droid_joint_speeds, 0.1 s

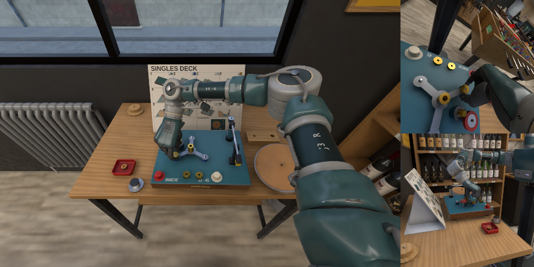R joints 97 26 -109 79 -43 82 77, 494 -26 882, 0 0 -100, -83 56 0, 10, tips 15 30 124, 15 65 125, 7 45 63, -10 43 56, -22 42 51. Torso joints 622. Base. Camera 132 -24 1345, 68 -18 -71, -26 -97 0

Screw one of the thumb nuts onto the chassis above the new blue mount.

[-0.04, -0.34, 0.03, -0.29, -0.17, 0.66, -0.83, 1.00, -0.010, -0.064, 0.015, -0.010, 0.061, 0.010, 0.000, 0.000, 0.000, 0.000, 0.000, 0.000, 0.000, 0.000, 0.000, 0.000, 0.000, 0.000, 0.00]
